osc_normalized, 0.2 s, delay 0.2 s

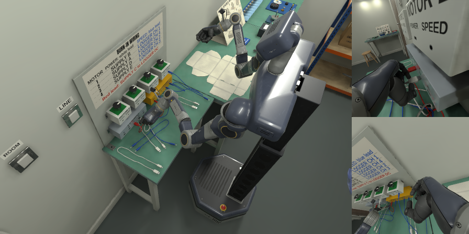R 489 -323 372, 11 87 -48, 93 -26 -26, 6, tips 17 32 106, 18 63 108, 6 43 74, -10 40 66, -21 39 60. L 586 177 79, 45 18 -88, -1 -98 -21, 5, tips 18 -33 107, 18 -60 107, 7 -45 62, -10 -43 56, -22 -42 50. Base. Camera 37 769 1216, 28 -52 -81, -86 -51 2

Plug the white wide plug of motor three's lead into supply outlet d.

[0.000, 0.000, 0.000, 0.000, 0.000, 0.000, 0.86, 0.000, 0.000, 0.000, 0.000, 0.000, 0.000, 0.000, 0.000, 0.000, 0.000, 0.000, 0.000, 0.000, 0.000, 0.000, 0.011, -0.003, 0.003, 0.000, 0.000, 0.000, 1.00, 0.000, 0.000, 0.000, 0.000, 0.000, 0.000, 0.000, 0.000, 0.000, 0.000, 0.000, 0.000, 0.000, 0.000, 0.000, 0.000, 0.000, 0.000]
